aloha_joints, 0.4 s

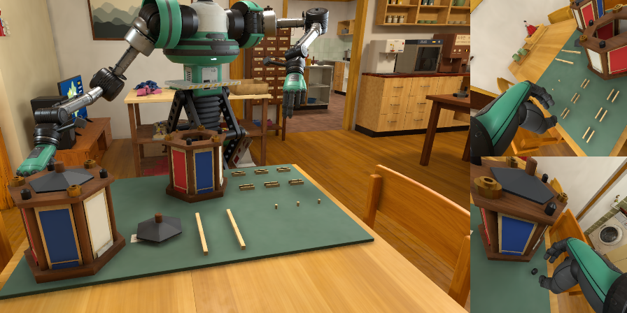R joints -21 34 42 80 44 -46 11, 290 -676 98, 14 10 -99, 66 -75 2, 35, tips 15 22 124, 24 71 125, 7 72 125, -10 40 66, -21 39 59. L joints 98 47 -117 115 63 -35 34, 433 55 248, 1 0 -100, -66 75 0, 20, tips 15 -29 125, 24 -64 126, 6 -64 125, -10 -40 66, -22 -39 60. Torso joints 372. Base. Camera 1155 -735 468, -75 57 -34, 61 79 0
[1.706, 0.813, -2.036, 2.012, 1.093, -0.609, 0.601, 0.21, 0.015, -0.029, 0.125, 0.024, -0.064, 0.126, 0.006, -0.064, 0.125, -0.010, -0.040, 0.066, -0.022, -0.039, 0.060, -0.375, 0.595, 0.731, 1.391, 0.760, -0.810, 0.184, 0.36, 0.015, 0.022, 0.124, 0.024, 0.071, 0.125, 0.007, 0.072, 0.125, -0.010, 0.040, 0.066, -0.021, 0.039, 0.059, 0.372, 0.000, 0.000, 0.000]

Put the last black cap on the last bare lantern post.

[1.706, 0.814, -2.036, 2.013, 1.093, -0.609, 0.601, 0.21, 0.016, -0.029, 0.125, 0.024, -0.064, 0.126, 0.006, -0.065, 0.125, -0.010, -0.041, 0.066, -0.021, -0.039, 0.060, -0.272, 0.548, 0.662, 1.266, 0.641, -0.723, 0.266, 0.36, 0.015, 0.021, 0.124, 0.024, 0.071, 0.125, 0.006, 0.072, 0.125, -0.010, 0.041, 0.066, -0.021, 0.039, 0.059, 0.372, 0.000, 0.000, 0.000]
